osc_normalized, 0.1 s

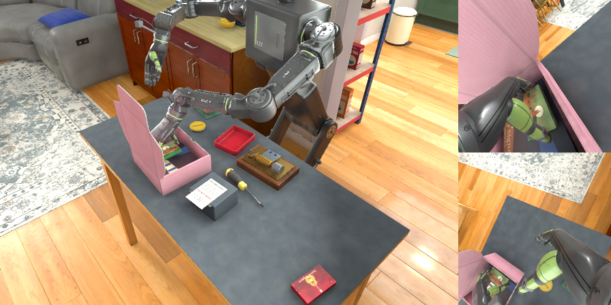R 458 -290 218, 40 69 -60, 19 -70 -68, 96, tips 16 -12 123, 21 106 124, 4 107 125, -13 107 121, -28 105 102. L 574 -51 51, 1 1 -100, -100 0 -1, 96, tips 15 15 122, 21 -105 124, 4 -104 126, -12 -105 122, -28 -101 104. Base. Camera 989 917 898, -46 -61 -65, -79 61 -1

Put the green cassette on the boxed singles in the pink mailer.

[0.000, 0.000, 0.000, 0.000, 0.000, 0.000, -1.00, 0.000, 0.000, 0.000, 0.000, 0.000, 0.000, 0.000, 0.000, 0.000, 0.000, 0.000, 0.000, 0.000, 0.000, 0.000, 0.002, -0.001, -0.035, 0.000, 0.000, 0.000, -0.85, 0.000, 0.000, 0.000, 0.000, 0.000, 0.000, 0.000, 0.000, 0.000, 0.000, 0.000, 0.000, 0.000, 0.000, 0.000, 0.000, 0.000, 0.000]
